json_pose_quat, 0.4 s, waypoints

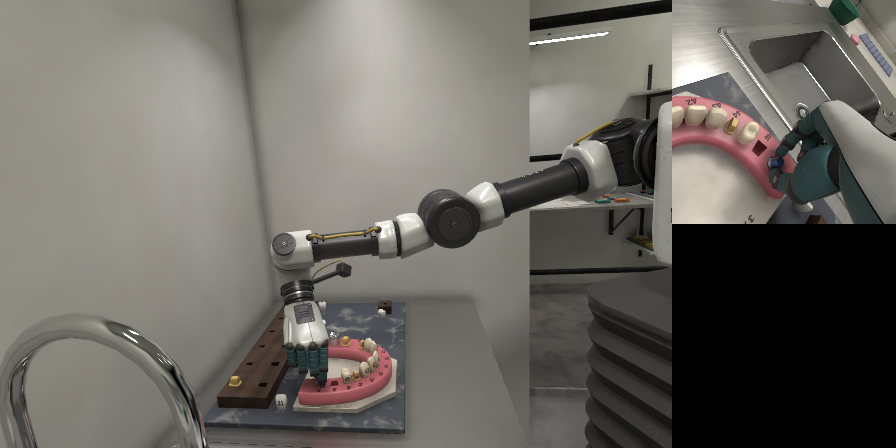R 595 -250 68, 0 2 -100, -3 100 2, 6, tips 13 32 124, 17 61 126, 6 44 69, -10 41 62, -22 41 56. Base. Camera 663 427 486, -18 -96 -19, -98 20 -9
{"arm": {"position": [0.595, -0.250, 0.068], "rotation": [0.001, -0.015, 1.000, 0.009], "gripper": 0.006, "thumb": [0.013, 0.032, 0.124], "index": [0.017, 0.061, 0.126], "middle": [0.006, 0.044, 0.069], "ring": [-0.010, 0.041, 0.062], "little": [-0.022, 0.041, 0.056]}, "base": [0.000, 0.000, 0.000]}

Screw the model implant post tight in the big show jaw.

{"arm": {"position": [0.596, -0.250, 0.068], "gripper": 0.000, "thumb": [0.008, 0.043, 0.124], "index": [0.024, 0.050, 0.124], "ring": [-0.010, 0.042, 0.062], "little": [-0.021, 0.041, 0.055]}}
